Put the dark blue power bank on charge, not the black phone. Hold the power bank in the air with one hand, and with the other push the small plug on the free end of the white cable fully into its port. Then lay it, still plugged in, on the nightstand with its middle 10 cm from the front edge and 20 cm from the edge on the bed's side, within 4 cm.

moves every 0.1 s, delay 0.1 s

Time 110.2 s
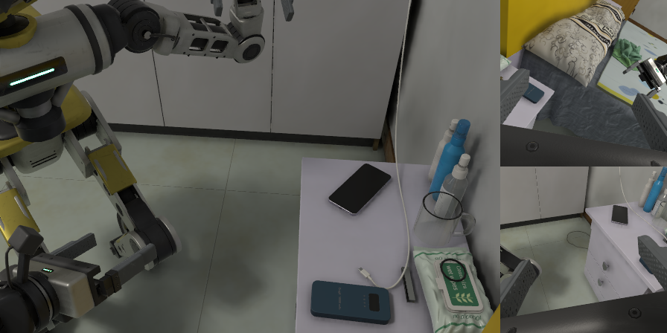C543 R451639358552530580584468456110e363653342 L501591438512532406403483482110e495642512

hold
Le502501496
Le505503491
Le508504487
Le508504485
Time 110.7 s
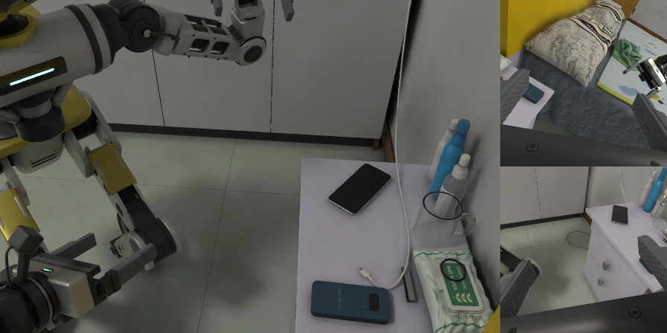C543 R451639358552530580584468456110e363653342 L500591438512532406403483482110e496643510

Le508503484
R501500500 L501501499500500501460e507504484
R507502500501503501500 L505506494499499504460e502508488
R515502501501507502500 L511512488498498508460
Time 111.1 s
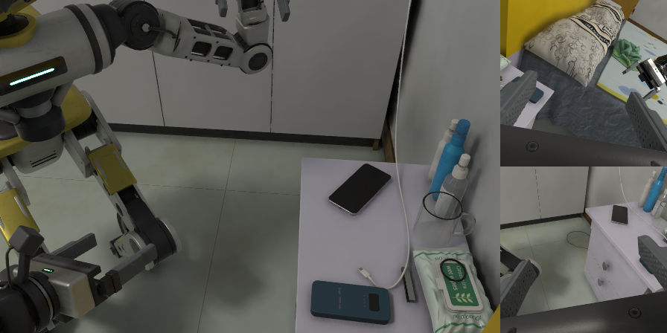C543 R451639358553530579584469456110e363653342 L501591437511532406403481482080e499644503

R523503502501510503500 L516518481498498512480
R529504502502513504500 L521523476498498516500
R534504502502516504500 L524528472500499518500
R537505502502517505500 L526531470503500519500
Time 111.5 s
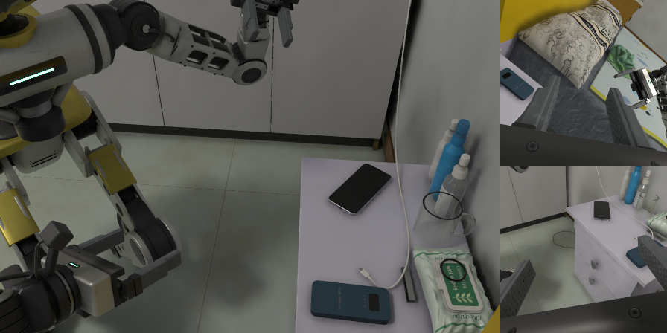C543 R462640358564531570577474442110e365653343 L508600428508532405410462480050e496651501

R539505502503517505500 L527532469507501518500
R539506502503518505500 L527533469511502517500
R538506502502518505500 L527534469514503514500
R537506502502518505500 L526534471516504511500
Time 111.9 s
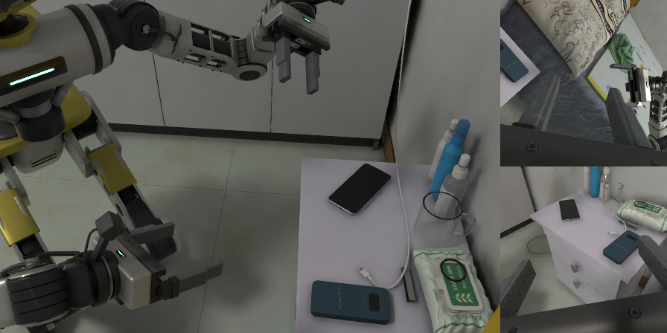C543 R479643359577534554562482423110e371654344 L519614415495544410421443476050e498649501

R534506502502517505500 L525531474518504508500e523464491
R530506503502515504500 L524528478518504506500e522471480
R528506504502514504500 L523528480518504503500e520482466
R528507507502515504500 L524529479520504500500
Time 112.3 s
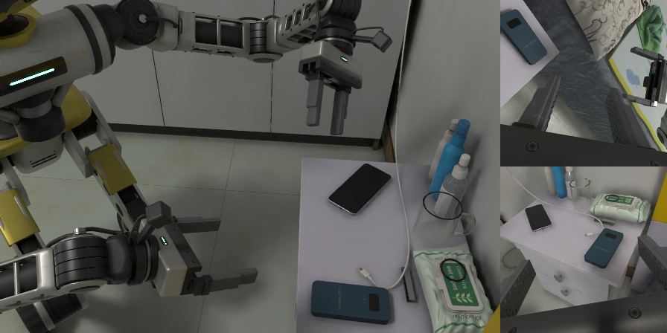C543 R493645360585538536543488411110e379652346 L529628404484565425426442466050e507635497

R528508509502516505500 L524529478523504498500
R527510513503516505500 L527531477526503495500
R527511517503517505500 L529533476529502492500
R525514519502517505500e526508528 L530532476530501490500
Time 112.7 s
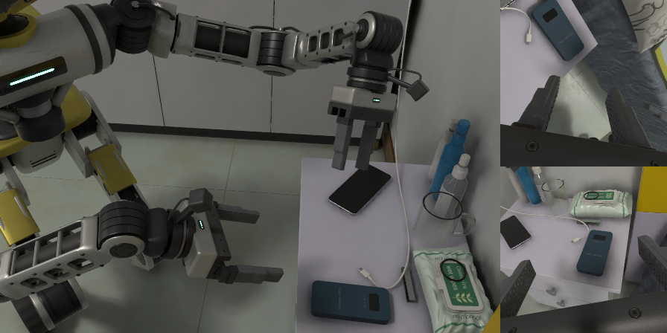C543 R505649365588544518522494403110e388652351 L540641394484587454421460453050e513630475

R523516519502517505500 L529530478529500488500
R521521514502516504500 L524532482524498488500
R519523509502515504500e518501522 L519534487517498489500
R515523504502512504500e514495512 L512534493510499493500
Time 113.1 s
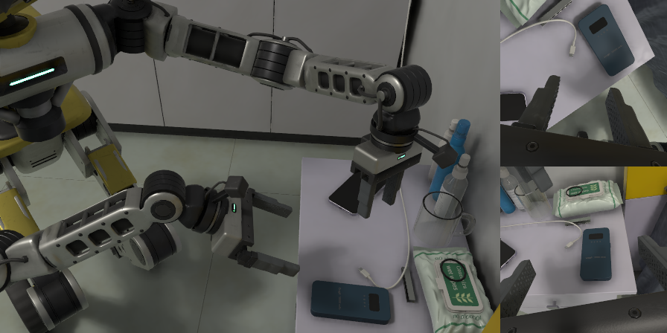C543 R515657372587549498499498400110e399655363 L551655385498599490418493443050e512621449

R512519501501509503500e511492505 L505531497
R509516499501507502500e507494503 L502526499
R506511499500505501500e505496502 L501519500
R502506499 L500509500
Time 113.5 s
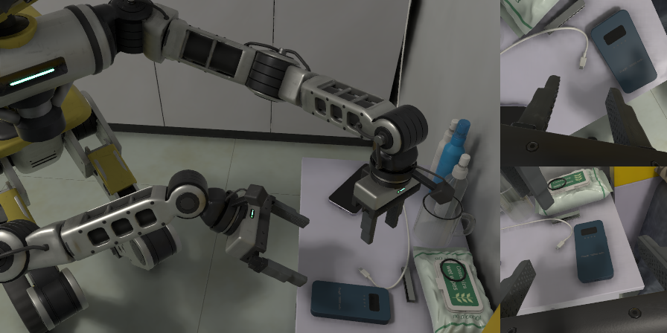C543 R520665372584553488485500401110e404652367 L553668384503600496418500443050e509624443

hold
R500500500
hold
R500500500 L500501500
R500504500e500504500 L500505500e500505499
R500513500e500512500 L500512500e500513499
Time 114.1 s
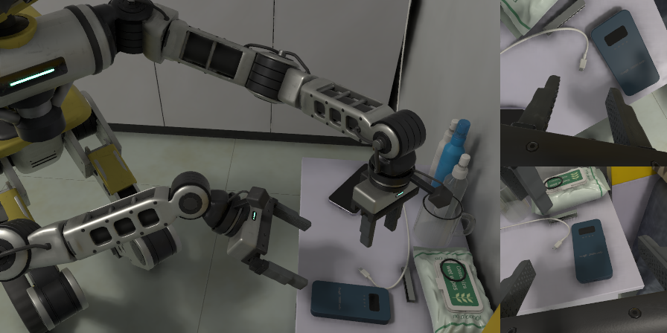C543 R520666372584553486484499401110e405652367 L553669384503600495418500442050e509625444

R500522500e500520500 L500521500e500520499
R500526500e499523500 L500526500e500523500
R500525500e499523501 L500525500e500523500
R500522500e500521500 L500521500e500521500
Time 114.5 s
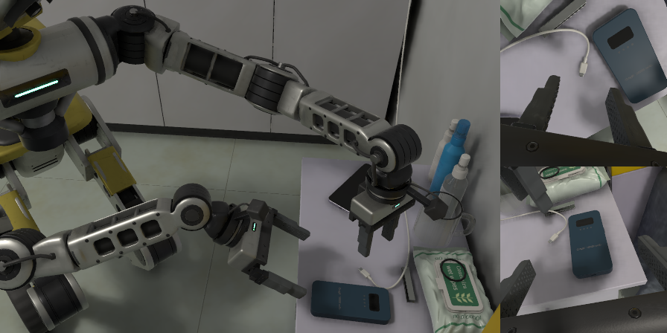C543 R520674372584553487484499401110e404659367 L553677384503600496418500443050e509633444

R500520500e500521500 L500520499e500520500
R500518500e500520499 L500518500e500520500
R500513500e501517499 L500513500e500517500
R500505500
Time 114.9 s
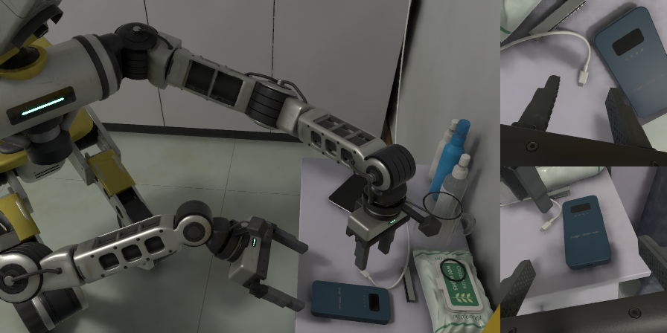C543 R520683372584553487484499401110e404668367 L553686384503600495418500442050e509642444

hold
L500500500
hold
hold
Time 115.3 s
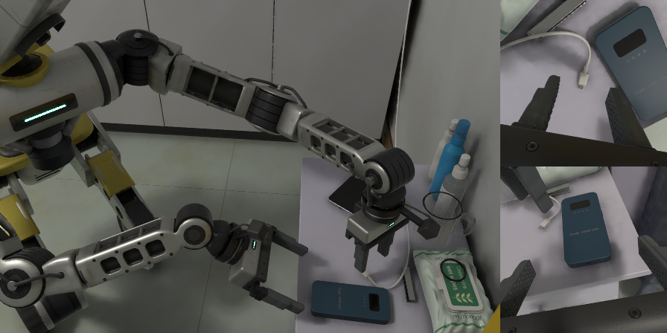C543 R520684372584553487485499401110e404670367 L553687384503600495418500442050e509644444

R504504500501500500485 L500504500500500500478
R508508499e506494500 L500508500
R513512498e509489500 L499512500
R516514497e511486502 L499514500
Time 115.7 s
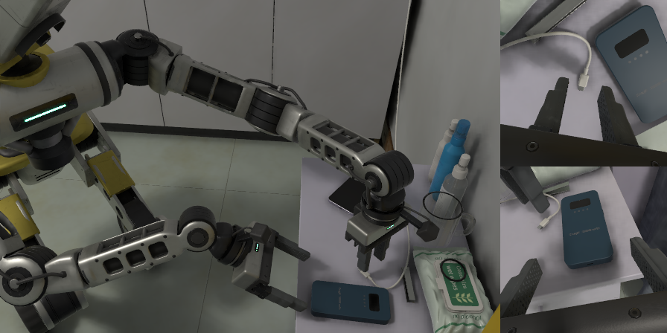C543 R522686372584553487485500401095e406669367 L553689384503600495418500442028e509645444

R516516498e512486504 L499516500501501500500
R514517498e512487506 L500516500
R512515498e510490507 L500513500
R509512499e509492507 L500510501
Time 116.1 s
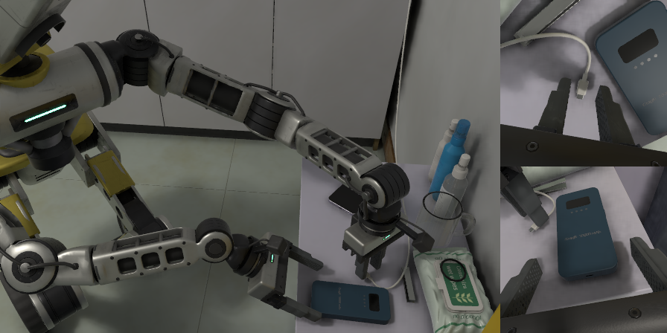C543 R528693371584553487484500401095e411664369 L552696384503600496418500443028e508647443

R505510499e506494505 L500508500
R503506499e504495503 L500505500
hold
hold
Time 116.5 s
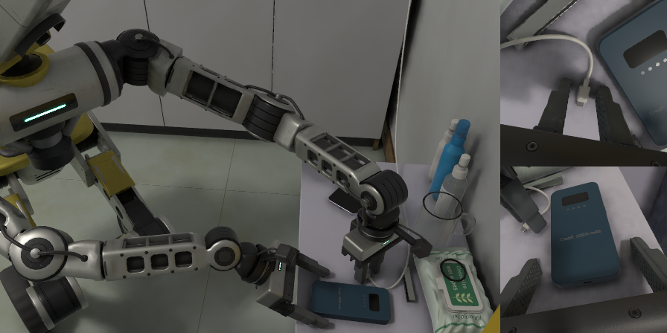C543 R531697370584553487484500401095e413661371 L552699384503600496418500443028e508648443

hold
R500500500500500500460 L500501500500500500472
R500500500500500500460
R500500500500500500460
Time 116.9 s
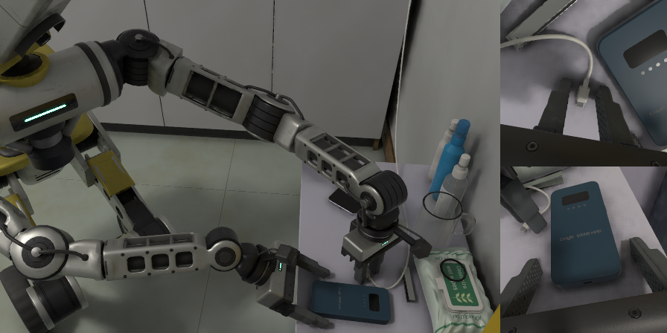C543 R531697370584553487484500401080e414661371 L552699384503600496418500443026e508649443

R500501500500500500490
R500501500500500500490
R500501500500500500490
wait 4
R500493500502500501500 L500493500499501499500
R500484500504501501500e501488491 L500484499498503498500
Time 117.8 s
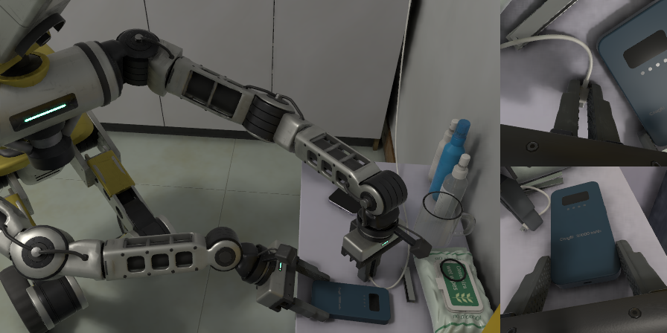C543 R531697370584553487484501401068e414661371 L552699384503600496418500443010e508649443

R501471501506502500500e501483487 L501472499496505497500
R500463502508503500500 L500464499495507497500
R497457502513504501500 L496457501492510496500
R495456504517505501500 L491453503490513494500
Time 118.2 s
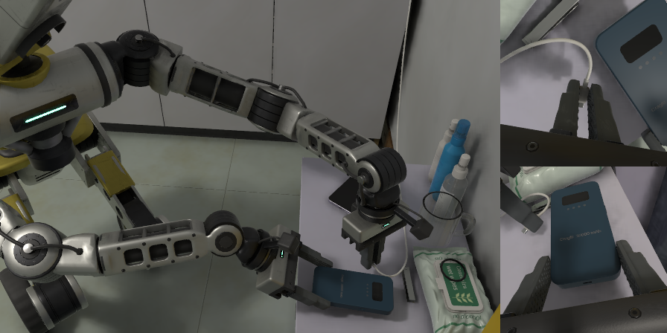C543 R531685371582556490481511403068e414655367 L552686383507599489413501451011e510647448

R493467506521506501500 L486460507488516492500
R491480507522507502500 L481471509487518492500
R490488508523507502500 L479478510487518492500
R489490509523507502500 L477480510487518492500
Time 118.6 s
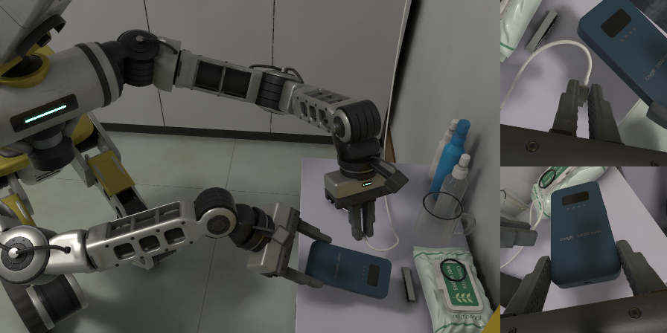C543 R527672373580560501471539413068e413651363 L546671387513594469404505472011e513646463

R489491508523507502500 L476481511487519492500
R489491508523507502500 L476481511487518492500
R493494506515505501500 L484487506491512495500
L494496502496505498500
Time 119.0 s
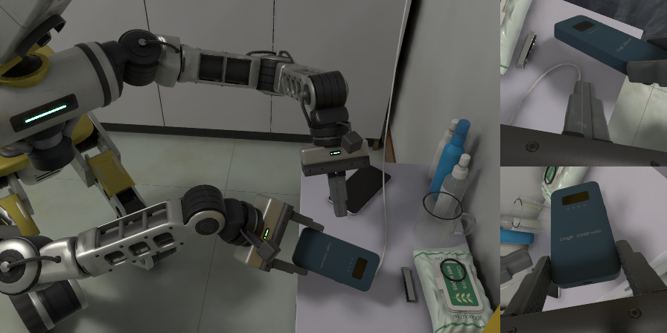C543 R523669377579560513461565434068e411654361 L536662391514585449401514496000e513647481

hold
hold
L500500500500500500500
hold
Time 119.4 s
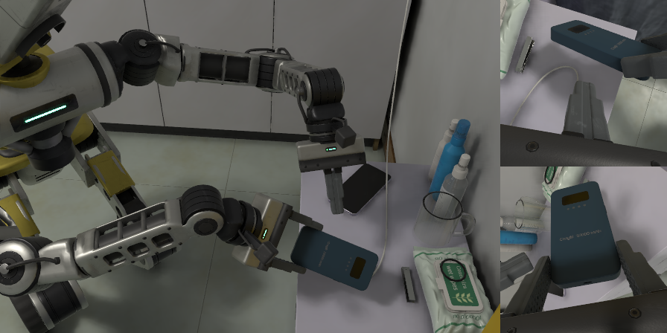C543 R523668377579560513461566435068e410655361 L536662391513584447401515498000e513647484

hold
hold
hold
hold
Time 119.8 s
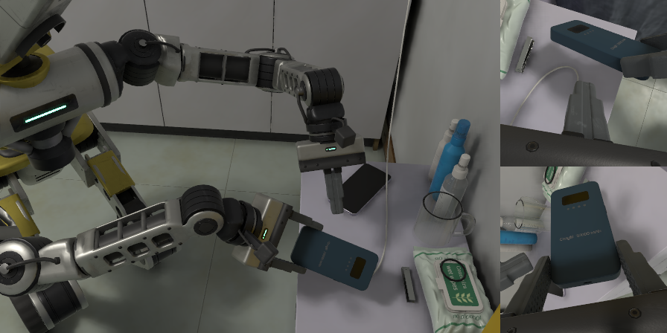C543 R523668377579560513461565435068e410655361 L536662391514584447401515498000e513647484

R491498498 L501505500503499501540
R481496496 L502511500507498503540
R471496493 L503516499510497504540
R467494493 L504519499512495505500
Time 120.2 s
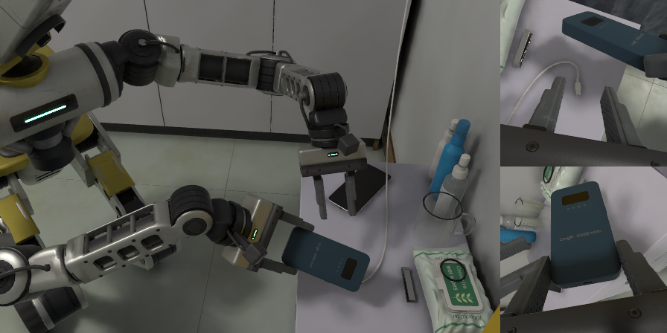C543 R517667376579560513461565435068e407657359 L536665391512587453401512497049e513647482

R467494492 L504523499515495506500
R471495493 L504525499517495506500
R477496495 L504525499516494506500
R484497497 L505524500515494505500
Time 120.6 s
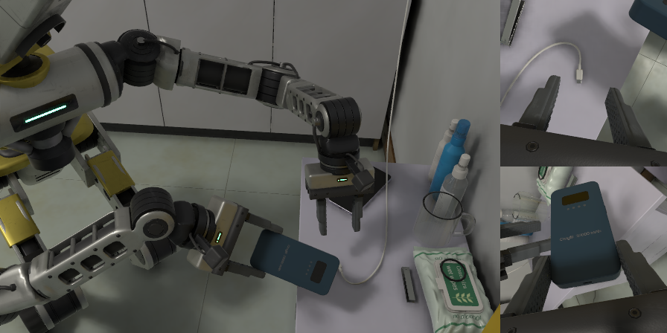C543 R504665373579560513461565435068e397661351 L538675391507596474400505491049e513648471

R492498498 L504522500513496505500
L502520500511497504500
L502518500507497502500
L501516500504498501500
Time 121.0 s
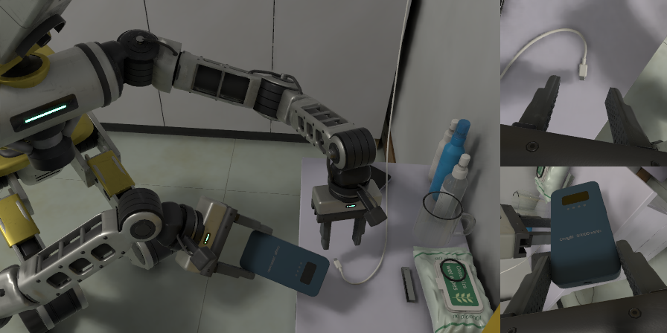C543 R501665372579560513461565435068e394662349 L539685391501600493401500486049e513648460

L500510500
hold
hold
hold
L501503499500498500479
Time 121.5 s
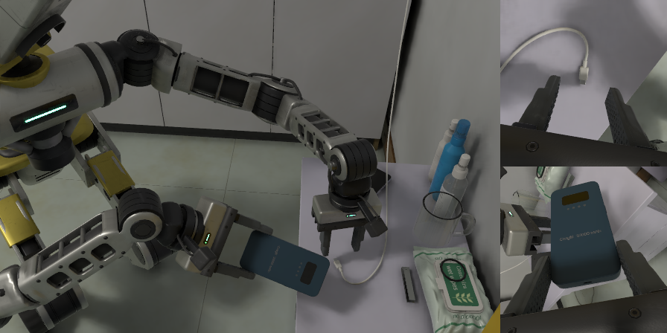C543 R501665372579560513461565435068e394662349 L539688391501600495401500484049e512649459

L501507498500496500500
L500511497500495500500
L500513497500494500500
L501515497500495500500
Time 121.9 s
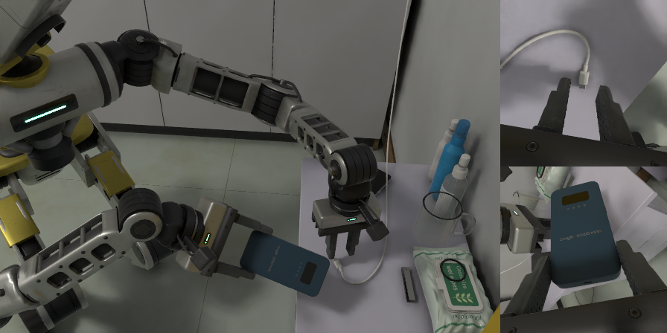C543 R501665372579560513461565435068e394662349 L540691390501600495402500480028e512650458

L501515498500496500500
L500513499
L500510499499499500500
L500507499
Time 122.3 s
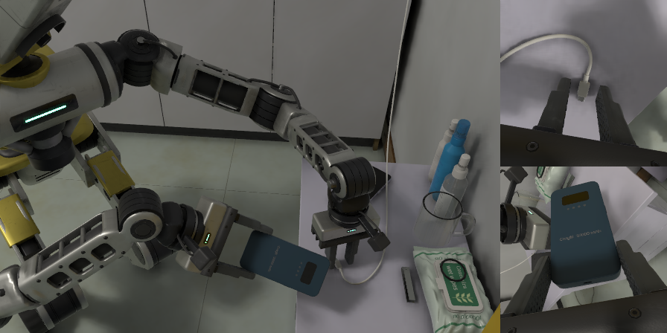C543 R501665372579560513461565435068e394662349 L540697389501600495403500474028e511653457

L500504500
hold
hold
L500500500500500500471
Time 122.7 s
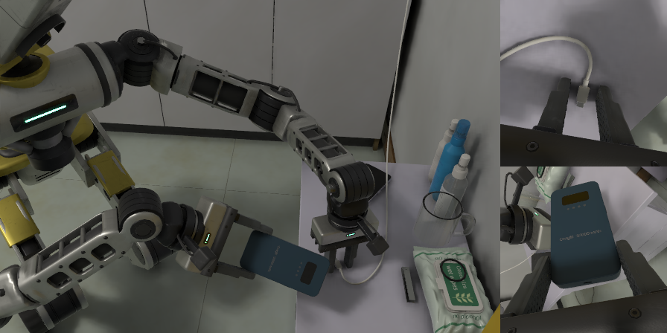C543 R501665372579560513461565435068e394662349 L540699389501600495404500474028e511654458

hold
hold
hold
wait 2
R500498501503501500500 L500492500499501499500
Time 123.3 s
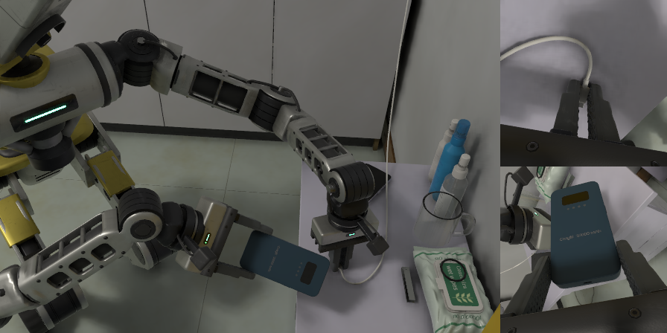C543 R501665372579560513461565435068e394662349 L540699389501600495404500473010e511654458

R500498503505502500500 L500483499498502499500
R501497504508502500500 L501473499497503498500
R502496505510503501500 L500466499495505497500
R502495507513504501500 L496457499491508496500
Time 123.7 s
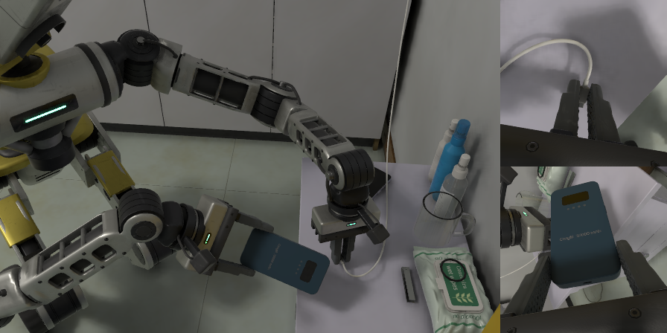C543 R501664374579559516459571443068e394662350 L540691389503600491403501477010e511651459

R502495508515505501500 L491454499488511495500
R503495507515505501500 L485461500486514493500
R503494508515504501500 L480471501485515492500
R502494509516505501500 L477478501484515493500
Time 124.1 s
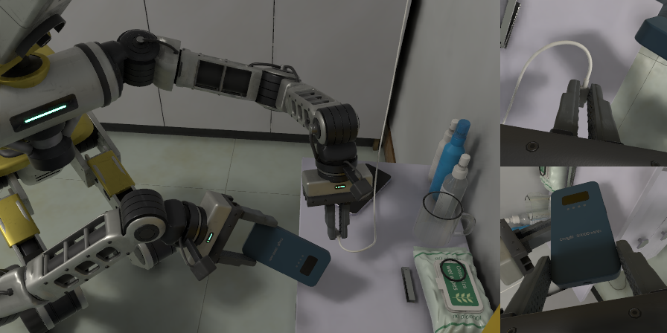C543 R503662377579557523454580462068e396664352 L535673388509595471400508494010e514647467

R502494508516505501500 L476480501484516493500
R503494508516505501500 L475482501484516493500
R503494508516505502500 L475482502484516492500e494501533
R503494507515505502500 L475481502483516492500
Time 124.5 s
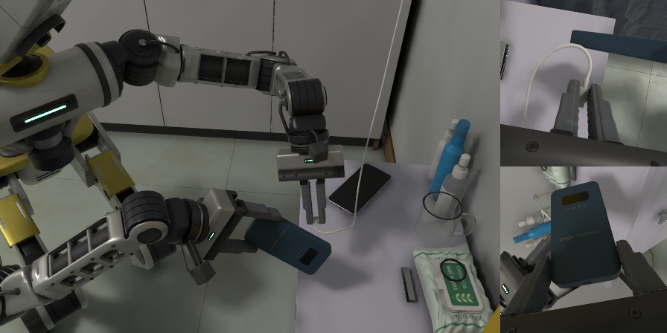C543 R504660380580552531450585486068e397667355 L525665389510585448403520513010e513647482

R503494508515504501500 L475480502483516493500
R503494508516504501500 L475480502484516493500
R503494507516505501500 L474480502484516492500
R503493507516505501500 L474480502484515492500
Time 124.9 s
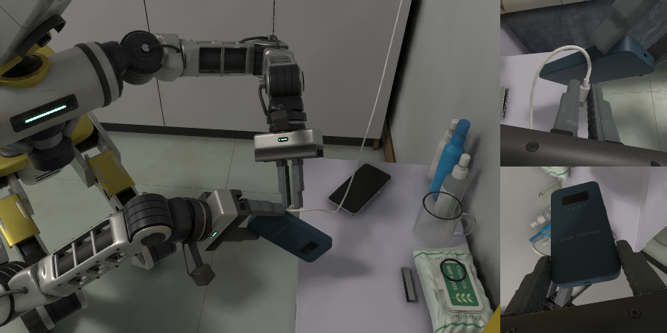C543 R505658384581546537447585509068e399669358 L514656390504568427411536529010e510645496

R503494508516505501500 L474480503484515492500
R503494507515505501500 L473480503483517493500
R502494507514504501500 L472480503483517493500
R502495505512504501500 L474482502483516492500
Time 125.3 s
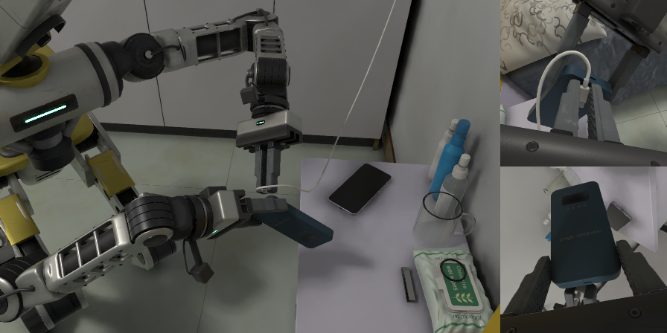C543 R506655387583539541447579532068e400672362 L503648392491549413424553537010e505635509

R502496505510503501500 L478485501484515492500
R502497504507502501500 L488492498485513493500
R501497502505502500500 L494498494487512494500
R500498501503501500500 L499503492490510495500
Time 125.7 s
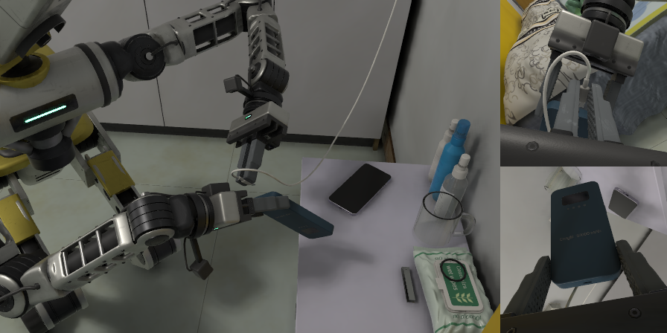C543 R507654389584535542448573545068e401674365 L495643392477530407438569538010e501624515

L502506493493507496500
L504506496496504498500
R500500500500500499500 L505505498
L504503499
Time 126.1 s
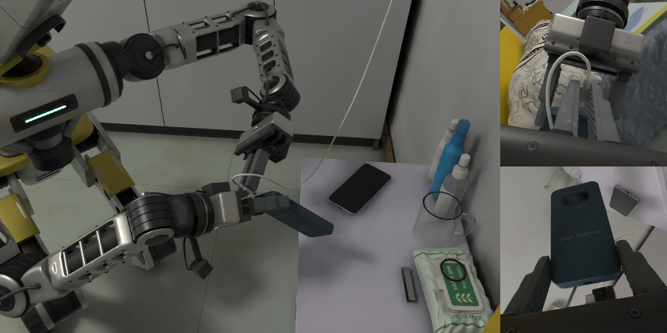C543 R507654389584534542448571546068e401674366 L496645389470522407445575536010e504631512

hold
hold
hold
hold
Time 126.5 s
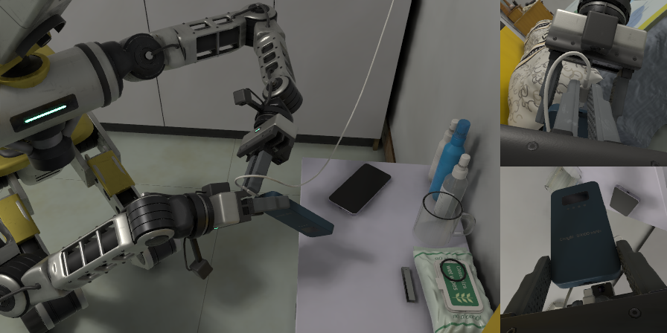C543 R507654389584534542448572546068e400674366 L497646389470523407445575536010e504632512

hold
hold
R500499500
hold
